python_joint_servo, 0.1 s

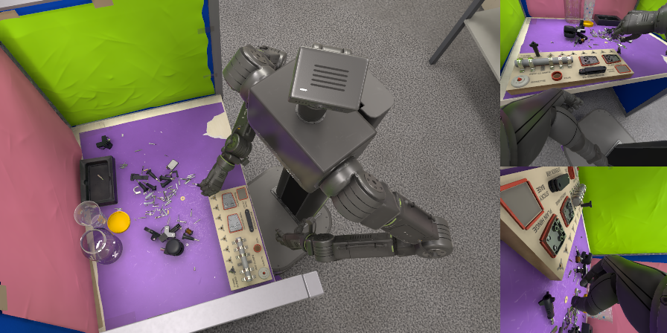R joints -45 21 -22 122 -51 -23 9, 278 -157 58, 57 -36 -74, 66 73 16, 11, tips 13 23 104, 12 56 105, 6 36 63, -8 34 55, -18 33 50. L joints -48 41 -17 126 45 -42 19, 119 127 41, -48 -49 -73, -88 30 38, 81, tips 13 10 103, 18 -89 104, 3 -90 105, -11 -90 102, -24 -88 86. Torso joints 805. Base. Camera 457 249 1385, -25 -26 -93, -79 61 4
right.servo_j([-0.777, 0.365, -0.383, 2.134, -0.894, -0.404, 0.152])
right.gripper.move(0.011)
right.move_thumb(0.013, 0.023, 0.104)
right.move_index(0.012, 0.056, 0.105)
right.move_middle(0.006, 0.036, 0.063)
right.move_ring(-0.008, 0.034, 0.055)
right.move_little(-0.018, 0.033, 0.050)
left.servo_j([-0.840, 0.722, -0.301, 2.202, 0.789, -0.739, 0.334])
left.gripper.move(0.081)
left.move_thumb(0.013, 0.010, 0.103)
left.move_index(0.018, -0.089, 0.104)
left.move_middle(0.003, -0.090, 0.105)
left.move_ring(-0.011, -0.090, 0.102)
left.move_little(-0.024, -0.088, 0.086)
torso.move(0.805)
base.move(0.000, 0.000, 0.000)

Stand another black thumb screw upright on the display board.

right.servo_j([-0.741, 0.374, -0.438, 2.203, -0.696, -0.722, 0.080])
right.move_ring(-0.009, 0.033, 0.055)
left.servo_j([-0.841, 0.722, -0.300, 2.204, 0.788, -0.739, 0.335])
